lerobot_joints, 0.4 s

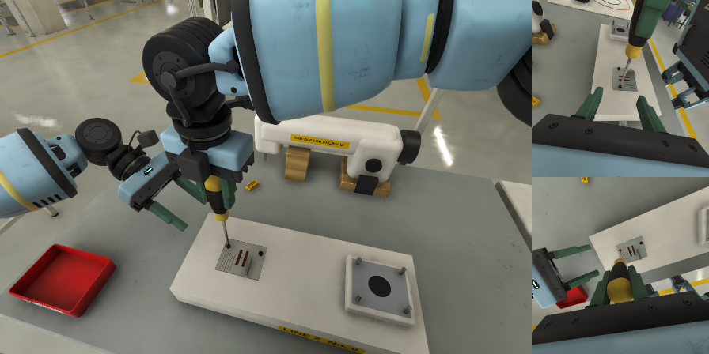R joints 137 -6 -106 81 -60 77 97, 417 110 224, 0 1 -100, -28 -96 -1, 29. L joints 83 55 -69 95 132 -75 100, 447 182 138, -28 -80 -53, -95 32 1, 60. Torso joints 457. Base. Head 6 45. Camera 164 8 526, 71 7 -70, 10 -99 0
{"right_j1.pos": 137.1, "right_j2.pos": -6.5, "right_j3.pos": -105.7, "right_j4.pos": 81.4, "right_j5.pos": -60.1, "right_j6.pos": 76.9, "right_j7.pos": 97.0, "right_grip.pos": 26, "left_j1.pos": 83.3, "left_j2.pos": 55.1, "left_j3.pos": -69.0, "left_j4.pos": 94.6, "left_j5.pos": 131.9, "left_j6.pos": -74.8, "left_j7.pos": 99.5, "left_grip.pos": 54, "t1.pos": 456.9, "forward.pos": 0.0, "left.pos": 0.0, "turn_left.pos": 0.0, "pan.pos": 5.8, "tilt.pos": 44.6}

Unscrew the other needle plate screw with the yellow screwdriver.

{"right_j1.pos": 131.3, "right_j2.pos": -5.1, "right_j3.pos": -99.3, "right_j4.pos": 81.5, "right_j5.pos": -67.6, "right_j6.pos": 82.4, "right_j7.pos": 45.5, "right_grip.pos": 0, "left_j1.pos": 83.3, "left_j2.pos": 55.1, "left_j3.pos": -69.0, "left_j4.pos": 94.5, "left_j5.pos": 131.9, "left_j6.pos": -74.9, "left_j7.pos": 99.5, "left_grip.pos": 54, "t1.pos": 456.9, "forward.pos": 0.0, "left.pos": 0.0, "turn_left.pos": 0.0, "pan.pos": 5.8, "tilt.pos": 44.6}
